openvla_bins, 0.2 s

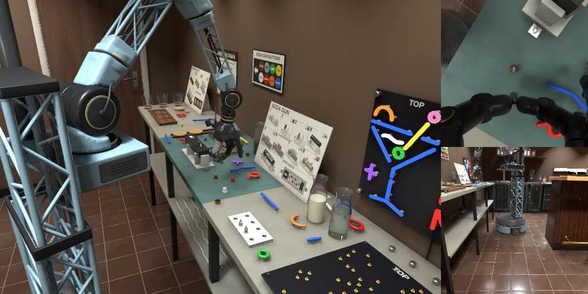R 7 52 1352, -12 88 45, 59 -31 75, 5, tips 0 -16 158, 30 99 175, 0 12 160, -30 100 174. Base. Camera 1554, 0 -93 -37

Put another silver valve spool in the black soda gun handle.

115 107 164 128 126 127 0 128 128 128 128 128 128 128 128 128 128 128 128 128 128 128
